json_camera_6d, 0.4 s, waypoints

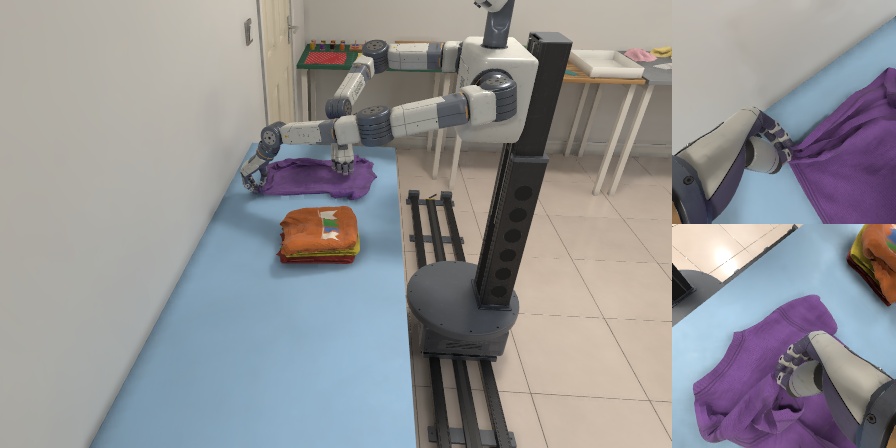R 44 -198 1733, 6 53 85, 8 85 -53, 0, tips 16 44 122, 21 56 125, 4 54 124, -12 51 121, -27 53 109. L -258 -125 1623, 14 78 61, 98 -5 -17, 0, tips 15 -43 122, 22 -56 125, 4 -55 124, -12 -51 122, -28 -53 110. Base. Camera 816, 1 -84 -55
{"right": {"position": [0.044, -0.198, 1.733], "rotation": [0.995, -0.099, -0.014, 0.076, 0.845, -0.529], "gripper": 0.000, "thumb": [0.016, 0.044, 0.122], "index": [0.021, 0.056, 0.125], "middle": [0.004, 0.054, 0.124], "ring": [-0.012, 0.051, 0.121], "little": [-0.027, 0.053, 0.109]}, "left": {"position": [-0.258, -0.125, 1.623], "rotation": [0.103, -0.624, 0.775, 0.984, -0.047, -0.169], "gripper": 0.000, "thumb": [0.015, -0.043, 0.122], "index": [0.022, -0.056, 0.125], "middle": [0.004, -0.055, 0.124], "ring": [-0.012, -0.051, 0.122], "little": [-0.028, -0.053, 0.110]}, "base": [0.000, 0.000, 0.000]}

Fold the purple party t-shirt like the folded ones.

{"right": {"position": [0.049, -0.212, 1.721], "rotation": [0.995, -0.101, -0.007, 0.080, 0.828, -0.554], "gripper": 0.000, "thumb": [0.017, 0.051, 0.119], "index": [0.021, 0.050, 0.123], "middle": [0.004, 0.053, 0.124], "ring": [-0.012, 0.052, 0.121], "little": [-0.027, 0.053, 0.109]}, "left": {"position": [-0.258, -0.125, 1.623], "rotation": [0.103, -0.624, 0.775, 0.984, -0.047, -0.169], "gripper": 0.000, "thumb": [0.017, -0.051, 0.119], "index": [0.021, -0.048, 0.122], "middle": [0.004, -0.053, 0.123], "ring": [-0.012, -0.051, 0.122], "little": [-0.028, -0.053, 0.110]}, "base": [0.000, 0.000, 0.000]}
